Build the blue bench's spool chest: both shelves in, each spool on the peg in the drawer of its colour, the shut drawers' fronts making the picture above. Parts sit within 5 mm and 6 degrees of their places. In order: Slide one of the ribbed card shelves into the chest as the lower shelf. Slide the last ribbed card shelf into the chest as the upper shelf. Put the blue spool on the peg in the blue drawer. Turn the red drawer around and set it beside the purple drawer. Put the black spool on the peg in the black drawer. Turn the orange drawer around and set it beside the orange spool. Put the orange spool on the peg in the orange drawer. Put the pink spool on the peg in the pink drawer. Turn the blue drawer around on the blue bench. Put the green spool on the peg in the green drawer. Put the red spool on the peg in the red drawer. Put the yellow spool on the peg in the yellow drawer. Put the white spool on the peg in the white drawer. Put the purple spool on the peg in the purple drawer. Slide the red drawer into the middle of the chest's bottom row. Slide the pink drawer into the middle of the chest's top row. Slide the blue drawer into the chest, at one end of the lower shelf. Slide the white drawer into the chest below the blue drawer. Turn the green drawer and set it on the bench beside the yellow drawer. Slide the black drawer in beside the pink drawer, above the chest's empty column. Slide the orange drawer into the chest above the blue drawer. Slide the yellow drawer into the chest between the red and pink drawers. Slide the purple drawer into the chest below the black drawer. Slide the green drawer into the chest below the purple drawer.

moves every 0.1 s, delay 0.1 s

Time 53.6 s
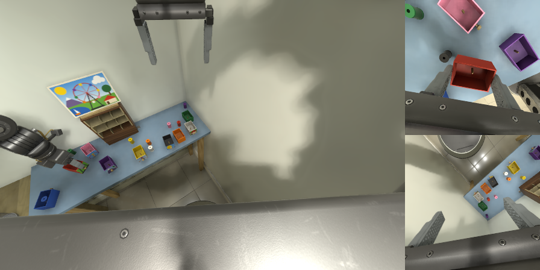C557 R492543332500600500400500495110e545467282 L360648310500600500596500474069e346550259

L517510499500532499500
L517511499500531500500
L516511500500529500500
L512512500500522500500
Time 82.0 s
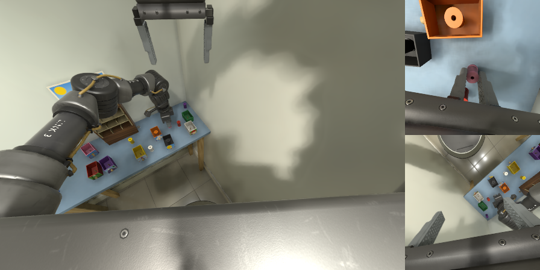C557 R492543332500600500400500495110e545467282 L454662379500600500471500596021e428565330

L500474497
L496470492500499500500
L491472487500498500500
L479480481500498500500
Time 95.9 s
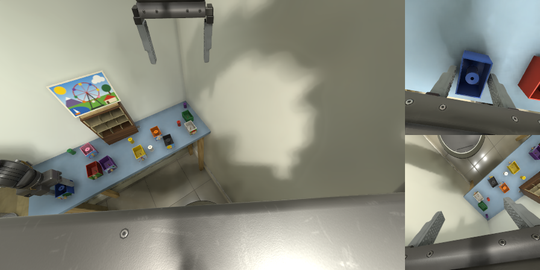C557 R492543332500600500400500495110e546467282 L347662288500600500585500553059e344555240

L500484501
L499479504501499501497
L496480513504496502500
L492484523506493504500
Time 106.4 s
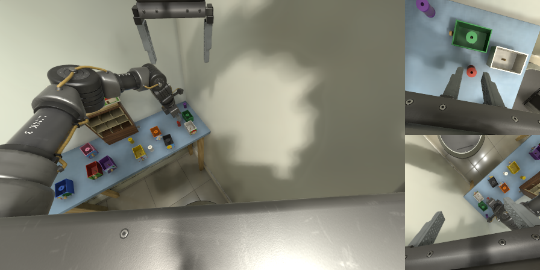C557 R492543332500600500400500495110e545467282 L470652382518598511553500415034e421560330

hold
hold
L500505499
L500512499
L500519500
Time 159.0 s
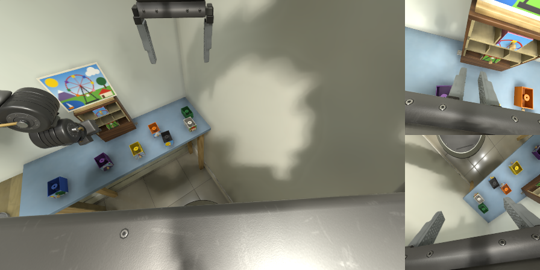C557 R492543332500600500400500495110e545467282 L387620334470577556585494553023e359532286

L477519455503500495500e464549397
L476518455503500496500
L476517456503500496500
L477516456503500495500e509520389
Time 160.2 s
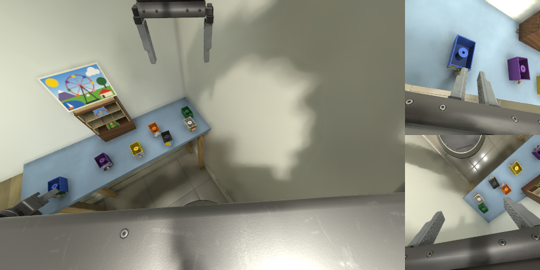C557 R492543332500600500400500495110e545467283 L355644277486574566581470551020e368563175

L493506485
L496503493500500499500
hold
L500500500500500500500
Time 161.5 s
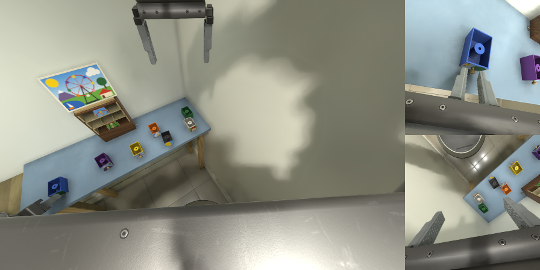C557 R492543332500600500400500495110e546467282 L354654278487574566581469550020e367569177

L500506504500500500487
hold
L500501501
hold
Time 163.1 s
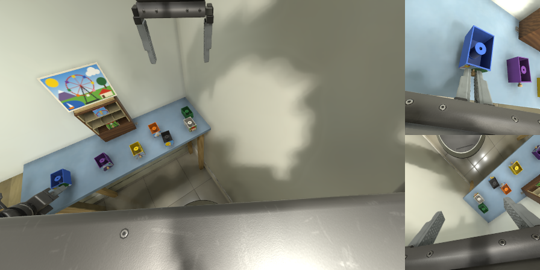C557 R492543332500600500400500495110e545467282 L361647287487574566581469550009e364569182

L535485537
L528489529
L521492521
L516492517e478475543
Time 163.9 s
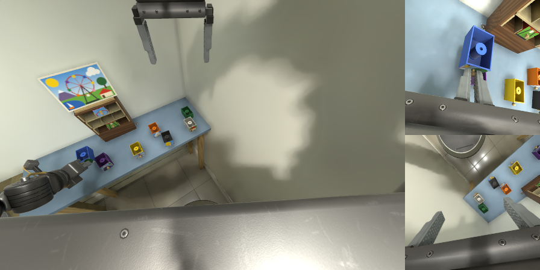C557 R492543332500600500400500495110e546467282 L383638309487574566581469550009e346558220

L535487536e500490583
L534487534500500500500e510488588
L535489532e524479602
L532487535e539468610
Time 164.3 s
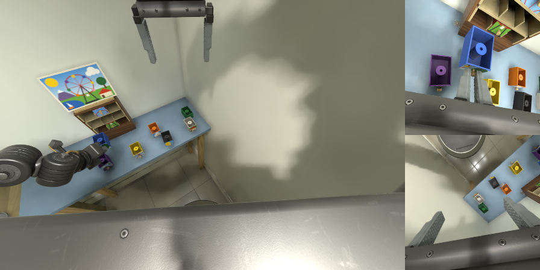C557 R492542332500600500400500495110e546467282 L399632324488574566581468550009e346553256

L529486537e553465603
Re500498500 L529485537500499501500e556472584
L521488533e539483552
L513492527e521491525
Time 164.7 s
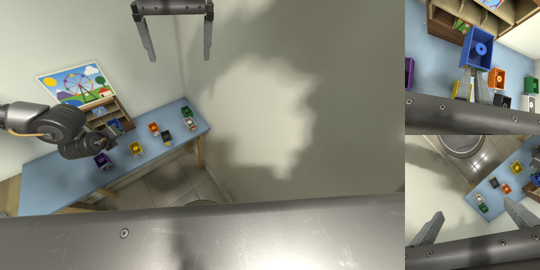C557 R492543332500600500400500496110e545467282 L413626341487573567581469550009e368540300

L504497517e505500506
L498498511e495504496
Le494505495
hold
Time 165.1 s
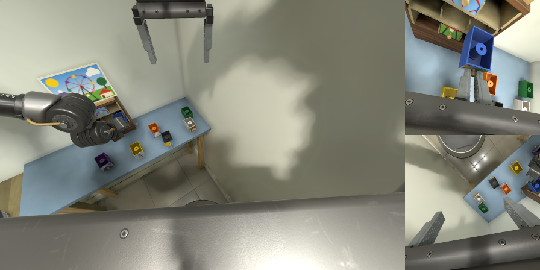C557 R492543332500600500400500495110e546467282 L414626347487574566581469550009e369541301

L500499500
hold
hold
hold
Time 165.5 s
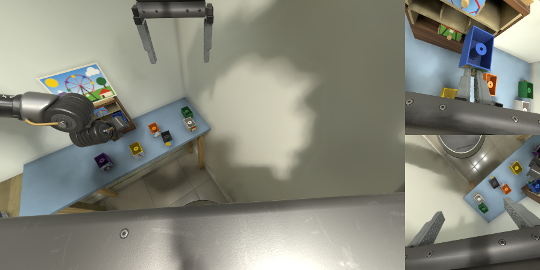C557 R492543332500600500400500495110e545467282 L414625347487574566581469550009e369541301

L499499502500500501500
L498499504
L498499504500500501500
L497500504
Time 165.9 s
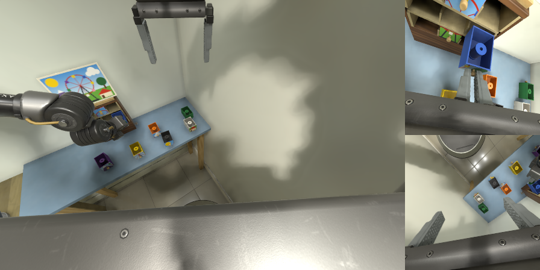C557 R492543332500600500400500495110e545467282 L413625348486574566581470550009e368541301

L497500505
L496500504
L498499502
L500499501
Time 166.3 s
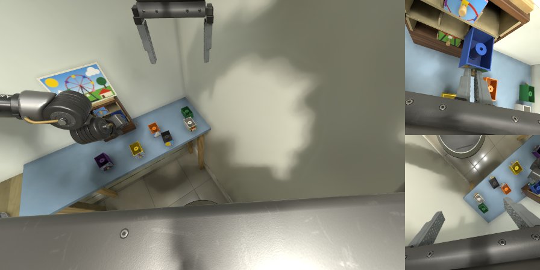C557 R492543332500600500400500495110e545467282 L412625350486574566581470550009e367541299

hold
hold
L498500502
L496500506
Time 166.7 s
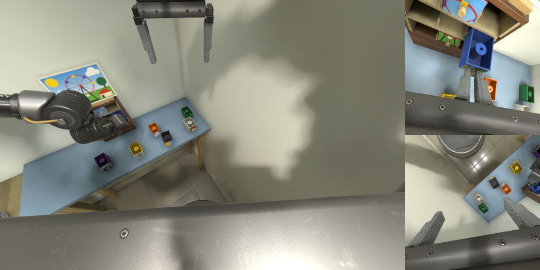C557 R492543332500600500400500495110e545467282 L412625350486574566581470550009e367541299

L493500510
L492500513
L490500515500501500500
L490499515
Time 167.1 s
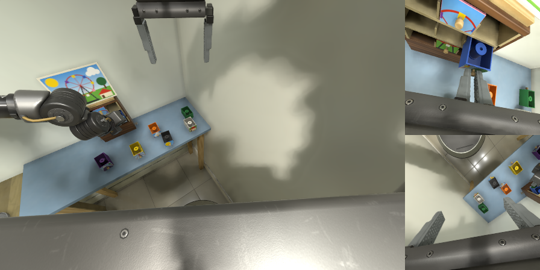C557 R492543332500600500400500495110e545467282 L409625355486574566581470550009e364543296

L490499515
L491500514
L493500511
L495499508
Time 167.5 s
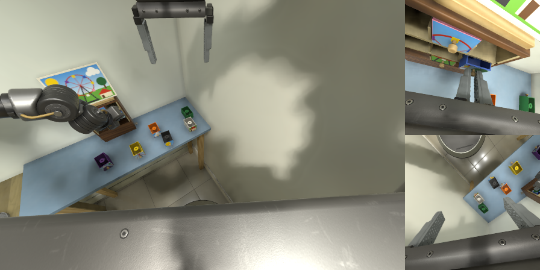C557 R492543332500600500400500495110e545467282 L405625361487574566582470550008e362544293

L497500505
L498500503
hold
hold
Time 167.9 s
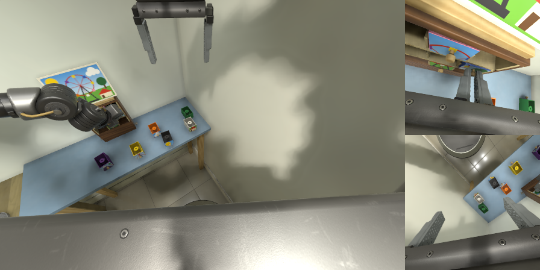C557 R492543332500600500400500495110e545467282 L403625363487574566582470550008e361545292

L500500501500500500512
hold
hold
hold
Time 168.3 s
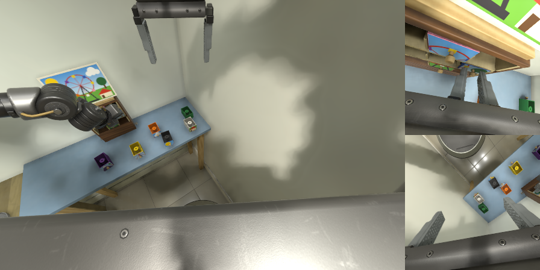C557 R492543332500600500400500495110e545467282 L403625363487574566582470550020e361545292

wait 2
R500494500 L503500496
R500487500 L507500492
R500476500 L517502489
R500466500 L527504488e519497524
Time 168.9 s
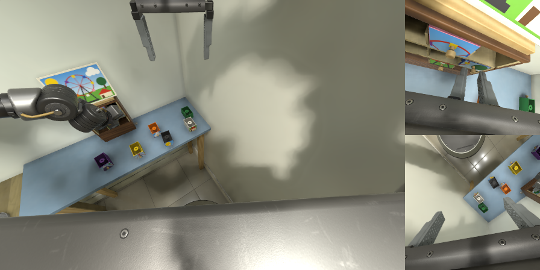C557 R492540332500600500400500495110e545466281 L405625361487574566582470550020e362545292

R501462500 L538507491e533497538
R501464501 L547510496500500500500e548497549
R501473501 L553513499e562498554
R501483501 L554513500
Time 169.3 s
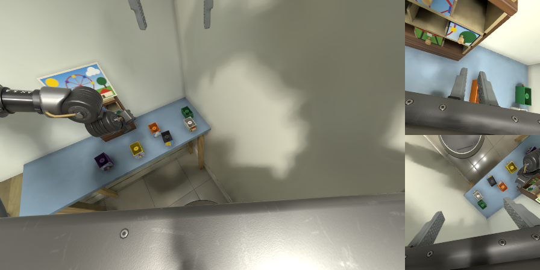C557 R492525332500600500400500495110e543465276 L420628358487573567582470549020e375544308

R501492501 L554513500500500500500
L555513500e580499537
L554513500e583491528
R500500499 L554512500e580494519
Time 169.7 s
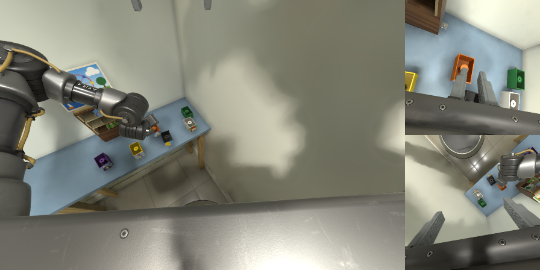C557 R492520332500600500400500495110e541465274 L443634357488574567582470549020e407544326

L554512500e576497511
L554512500e571501505
L554512500500500499500e559507500
L553513499e551513497
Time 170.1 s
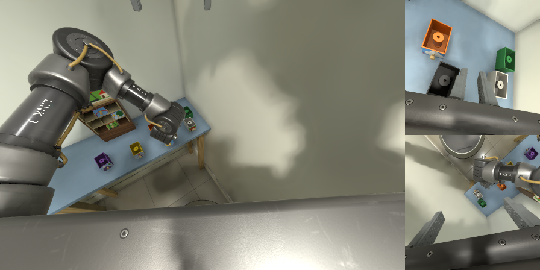C557 R492521332500600500400500495110e541465274 L470641357487573567582470549020e446545331

L549512500
L544510500500501500500
L531507499
L519504499
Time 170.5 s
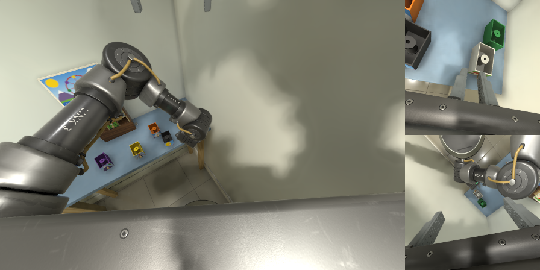C557 R492520332500600500400500495110e541465274 L488645357488574566582469549020e459550330

L509502500
hold
hold
hold
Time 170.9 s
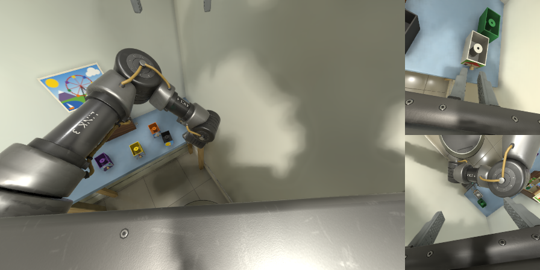C557 R492520332500600500400500495110e541465274 L493646357488574567582469549020e464552328

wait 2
L500505503
L499510507
L499516510499499499500
L500518512e492516501
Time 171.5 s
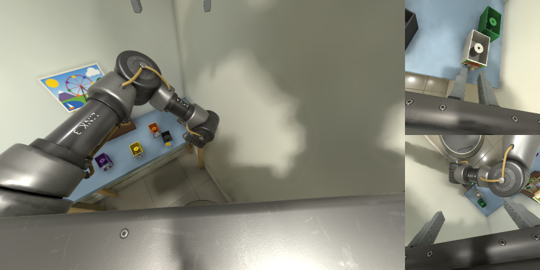C557 R492520332500600500400500495110e541465274 L493648359488574567582469549020e463553329

L500516510e490519501
R500500500 L500510506500500500486e492514501
L500505502e495507501
L500502501
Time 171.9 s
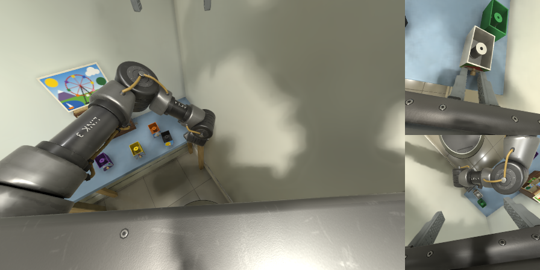C557 R492520332500600500400500495110e541465274 L493655363488574566581469550016e459560329

hold
hold
L500501500500500500497
hold
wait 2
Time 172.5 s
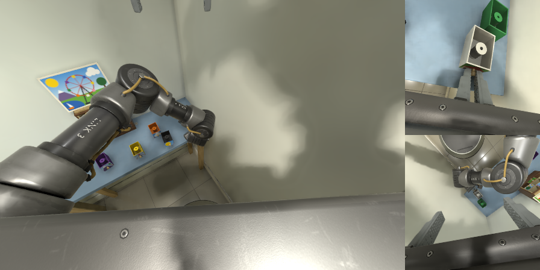C557 R492520332500600500400500495110e541465274 L493655363488574566581469550009e460561329

L500497500
L498493500
L492487498
L484483495
L473482493
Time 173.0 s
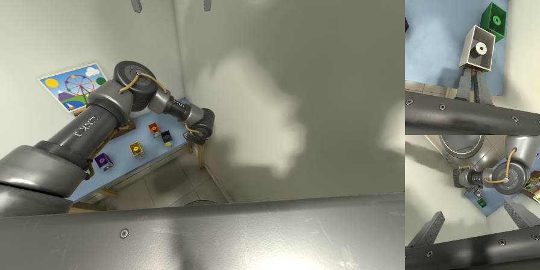C557 R492520332500600500400500495110e541465274 L491651362488574566581469550009e456556330

L464483491e473480506
L458484489e477473504
L455486487e477473502
L453486487e469479501
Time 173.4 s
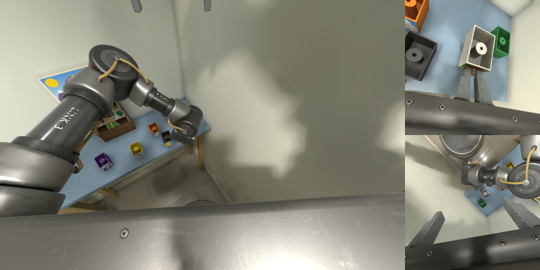C557 R492520332500600500400500495110e541465274 L477645359488574566581469550009e448549331

L453486487e464485500
L452487488e462486498
L452488488500499500500
L453488487
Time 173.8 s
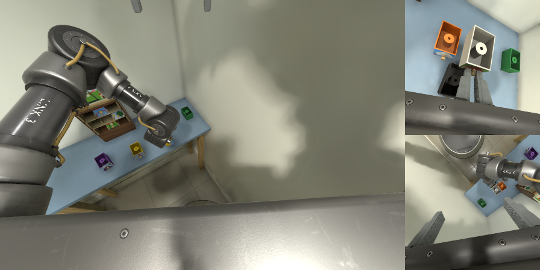C557 R492520332500600500400500495110e541465274 L457639353488574566581469550009e432541331

L454491487
L453496487e441503485
L453501488e430510477
L455505489e416522462
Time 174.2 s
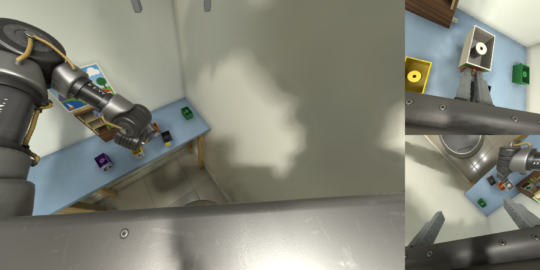C557 R492520332500600500400500495110e541465274 L434635347487574566581469550009e401540324

Re499500500 L457506492e409536446
L464505496500499500500e423535443
L472502502e447524450
L485501504
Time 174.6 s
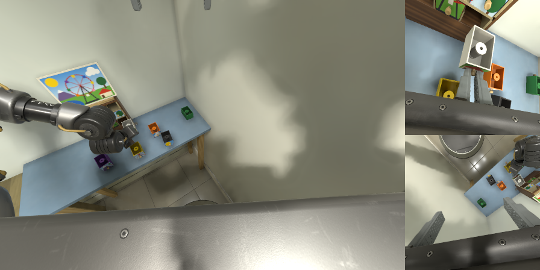C557 R492520332500600500400500495110e542465274 L419637345487574566580469551009e375550307

L494499506
L499499504
hold
L500500500501500500500
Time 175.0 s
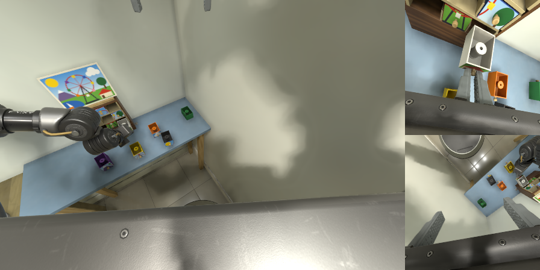C557 R492520332500600500400500495110e541465274 L414637347487574566580469551009e366553298

hold
hold
L500499500
L499498501499500501500
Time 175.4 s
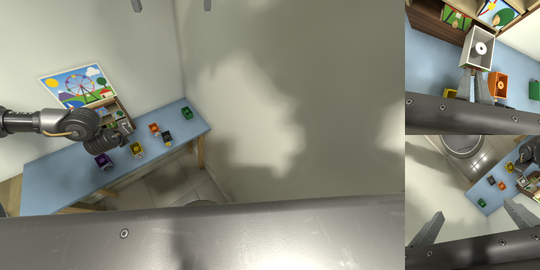C557 R492520332500600500400500495110e541465274 L414637347487574566580469551009e366554298

L498497502
L497498504499500500500
L497499505
L497500505
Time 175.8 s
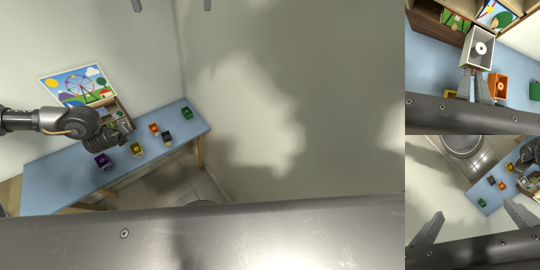C557 R492520332500600500400500495110e541465274 L413637348486574565580470551009e365553298

L498500504
hold
L500499501
hold
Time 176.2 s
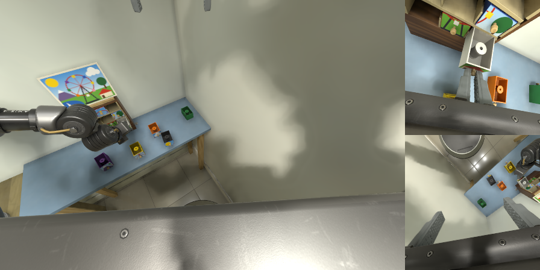C557 R492520332500600500400500495110e541465274 L412637349486575565580470551009e365553297

hold
L498500503
L496500506
L494500510
L492500513
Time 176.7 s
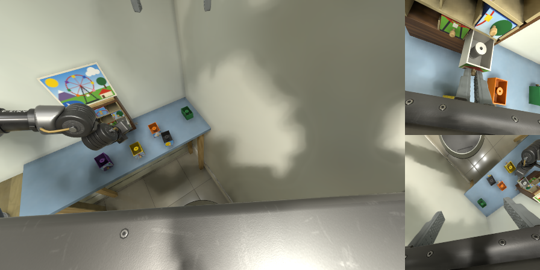C557 R492520332500600500400500495110e541465274 L411637351486574565580470551009e364553296

L490500515
L490500515
L490500515
L491500514501500499500
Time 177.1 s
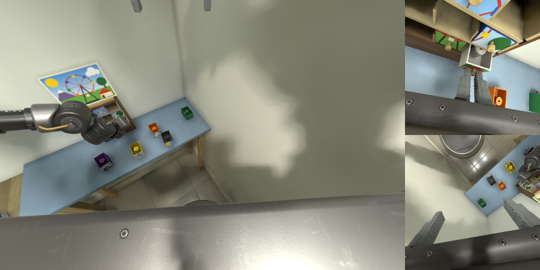C557 R492520332500600500400500495110e541465274 L407637358486575565580470551009e362554293

L493499512
L494499509
L496500506
hold
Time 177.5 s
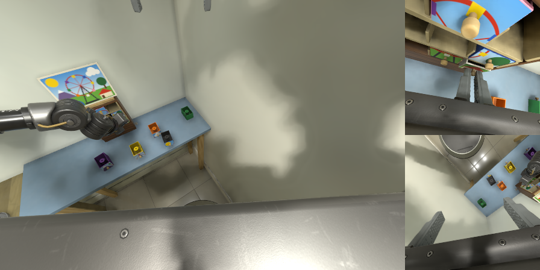C557 R492520332500600500400500495110e541465274 L404637362487574566580469551009e361554292

hold
hold
L500500501500499500512
hold
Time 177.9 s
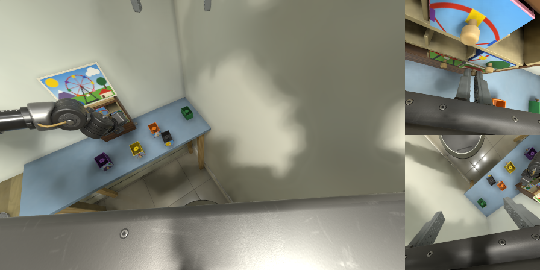C557 R492520332500600500400500495110e541465274 L404637363487574566580469551009e361554292

L500500501
hold
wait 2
L503500496e500496503
L507500493500502500503
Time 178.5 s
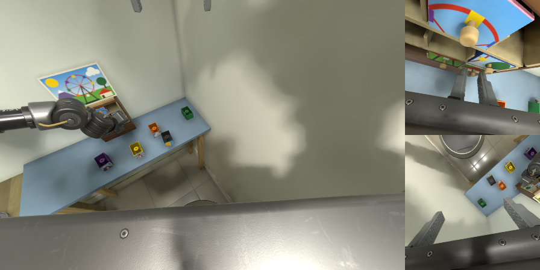C557 R492520332500600500400500495110e541465274 L404637363486574566580469552021e361554292

L516500491498506501500
L527501490497510501510
L540502493495517501500
L550504497493524502509
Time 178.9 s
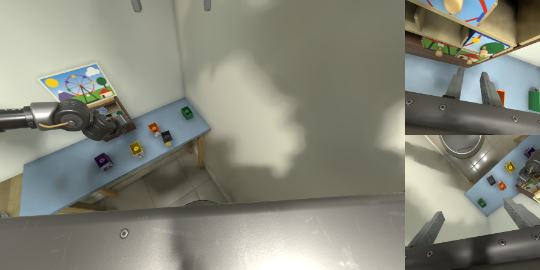C557 R492520332500600500400500495110e541465274 L412637359493576564586471543031e364553295

L555504503492528503500e519495525
L556503508491530504509
L553503516492531505500
L550504522492531505508
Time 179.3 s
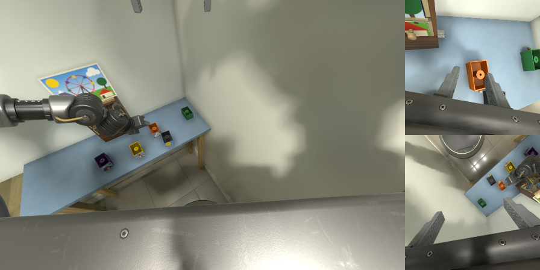C557 R492521332500600500400500495110e541465274 L436639361514584553598480507049e375552307

L546503528493530506500
L543503531494530507509e546492532
L544503533495531507500e553492533
L542503533495530508509e560492531
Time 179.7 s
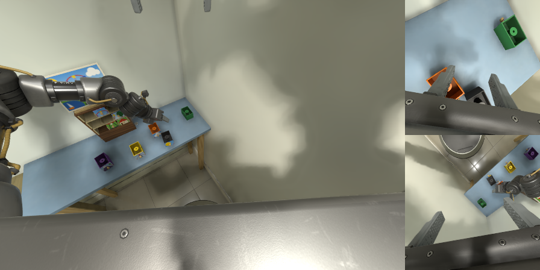C557 R492520332500600500400500495110e541465274 L456641373526590535592488464066e395549321

L542503533497529509500
L541503533498529509506
L536503530499526508500
L530502526500522507500
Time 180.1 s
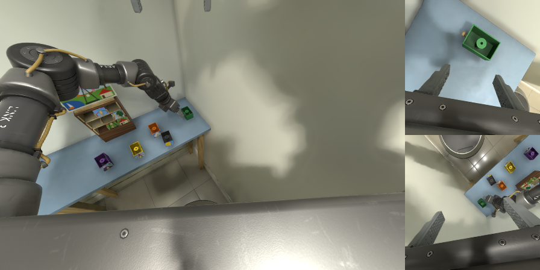C557 R492520332500600500400500495110e541465274 L474642387526595519569495428081e424548331

L522501519500516506500
L513500512501510504500
L505500506
L501500502501501500503
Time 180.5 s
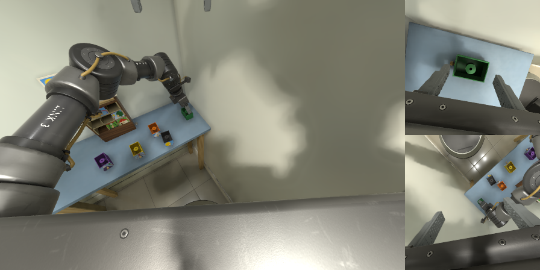C557 R492520332500600500400500495110e541465274 L482643394522597513553500415081e439550332

L499500500
hold
hold
hold
